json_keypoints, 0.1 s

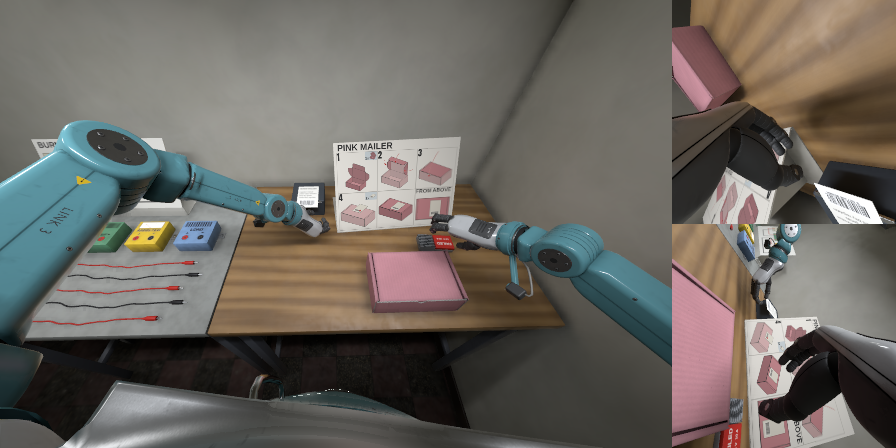R 487 -233 1061, 51 0 -86, 44 86 26, 55, tips 15 12 125, 21 82 125, 4 82 126. L 603 126 968, 88 -7 -48, 36 75 55, 26, tips 15 -27 124, 21 -67 125, 4 -68 125. Base. Head 6 48. Camera 109 8 1499, 66 7 -74, 11 -99 0
{"right": {"points": [425.8, -233.2, 1164.6, 470.4, -265.4, 1051.5, 503.8, -200.9, 1071.4], "thumb": [15.4, 11.6, 124.6], "index": [21.3, 82.2, 125.3], "middle": [3.9, 81.8, 125.6]}, "left": {"points": [498.0, 133.9, 1025.3, 611.3, 142.9, 980.5, 594.8, 108.6, 955.3], "thumb": [15.1, -26.6, 124.3], "index": [21.3, -67.1, 124.9], "middle": [4.4, -67.5, 125.1]}, "base": [0.0, 0.0, 0.000], "head": [0.106, 0.839]}

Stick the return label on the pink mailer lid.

{"right": {"points": [425.6, -233.3, 1164.5, 470.2, -265.4, 1051.3, 503.6, -200.8, 1071.3], "thumb": [15.5, 11.5, 124.6], "index": [21.3, 82.6, 125.1], "middle": [3.9, 82.0, 125.6]}, "left": {"points": [502.3, 152.2, 1016.8, 619.1, 147.4, 981.5, 599.6, 120.7, 950.0], "thumb": [15.2, -26.6, 123.6], "index": [21.2, -67.2, 124.9], "middle": [4.4, -67.9, 125.1]}, "head": [0.104, 0.840]}
